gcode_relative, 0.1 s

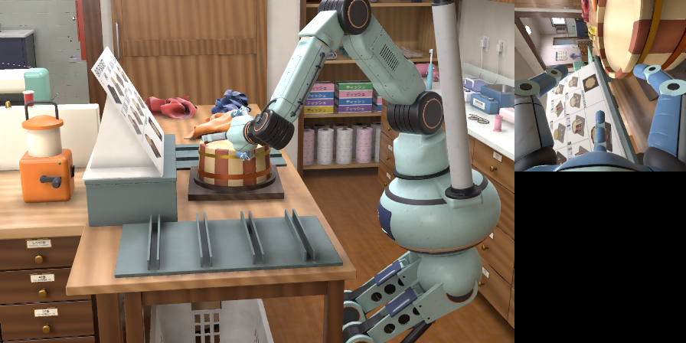R 477 84 180, 45 -85 -27, 34 45 -83, 105, tips 0 -60 146, 53 30 146, -52 30 146. Base. Camera 430 1839 633, -2 -95 -30, -100 2 0

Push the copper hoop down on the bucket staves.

G91 G1 X0.2 Y-1.7 Z0.7 A0.0 B0.0 C0.0 S104.9
